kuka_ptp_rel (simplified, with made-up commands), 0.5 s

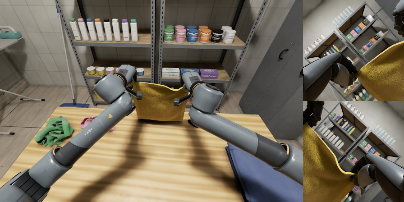R joints 33 52 -45 115 -3 -59 66, 658 -148 1118, 56 -2 -83, 83 9 55, 0, tips 17 44 122, 24 57 125, 6 55 124, -13 50 121. L joints 31 29 -33 110 -3 -62 42, 669 84 1140, 55 -3 -83, -82 19 -55, 0, tips 16 -45 121, 24 -56 124, 6 -55 123, -13 -51 121. Torso joints 746. Base. Head 0 42. Camera 134 0 1507, 74 0 -67, 0 -100 0

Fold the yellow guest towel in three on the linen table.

R: PTP_REL {A1 -9.67, A2 1.56, A3 -1.67, A4 7.09, A5 -8.28, A6 -1.35, A7 4.10}
L: PTP_REL {A1 -11.21, A2 1.65, A3 -2.57, A4 8.83, A5 -6.81, A6 0.10, A7 2.73}
